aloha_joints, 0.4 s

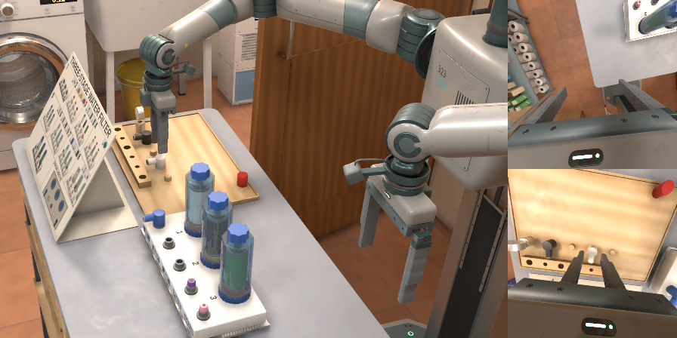R joints 91 54 -103 82 -88 78 24, 656 -445 81, 0 1 -100, -6 100 1, 41. L joints -24 130 28 122 -59 70 -136, 467 352 307, 0 0 -100, 0 -100 0, 128. Torso joints 760. Base. Camera 1021 1113 1110, -31 -76 -57, -94 34 6
[-0.418, 2.269, 0.483, 2.125, -1.034, 1.223, -2.368, 1.00, 1.587, 0.948, -1.800, 1.436, -1.529, 1.354, 0.419, 0.32, 0.760, 0.000, 0.000, 0.000]

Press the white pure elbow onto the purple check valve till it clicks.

[-0.417, 2.269, 0.483, 2.127, -1.035, 1.223, -2.367, 1.00, 1.565, 0.946, -1.802, 1.431, -1.540, 1.331, 0.412, 0.32, 0.760, 0.000, 0.000, 0.000]
